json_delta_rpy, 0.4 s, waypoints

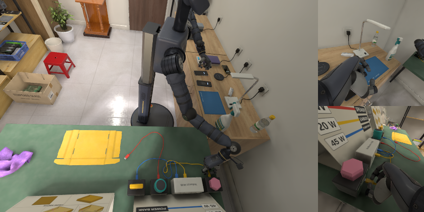R 449 -614 33, 13 -44 -89, -96 -29 1, 2, tips 19 33 107, 18 57 108, 7 45 62, -10 43 56, -22 42 50. L 327 180 160, -9 -76 -64, -99 11 0, 13, tips 18 -27 106, 17 -67 108, 6 -44 74, -10 -40 66, -21 -39 60. Base. Camera 86 -864 917, -3 59 -81, 96 23 13

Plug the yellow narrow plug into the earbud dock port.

{"right": {"position": {"x": 2.5, "y": -6.1, "z": -0.2}, "grip": 0.00, "thumb": {"thumb_x": 1.3, "thumb_y": 16.0, "thumb_z": -8.5}, "index": {"index_x": 3.4, "index_y": -15.0, "index_z": -10.5}, "middle": {"middle_x": 0.0, "middle_y": 0.0, "middle_z": -0.1}, "ring": {"ring_x": -0.1, "ring_y": 0.5, "ring_z": -0.5}, "little": {"little_x": 0.7, "little_y": -0.7, "little_z": 0.6}}, "left": {"position": {"x": 0.0, "y": -0.7, "z": 0.1}, "thumb": {"thumb_x": 0.0, "thumb_y": 0.3, "thumb_z": -0.1}, "index": {"index_x": -0.1, "index_y": 0.3, "index_z": 0.0}, "middle": {"middle_x": 0.0, "middle_y": 0.0, "middle_z": 0.1}, "ring": {"ring_x": -0.1, "ring_y": -0.4, "ring_z": -0.6}, "little": {"little_x": 0.4, "little_y": 0.0, "little_z": -0.6}}, "base": {"forward": 0.1, "left": 0.0, "turn_left": 0.0}}
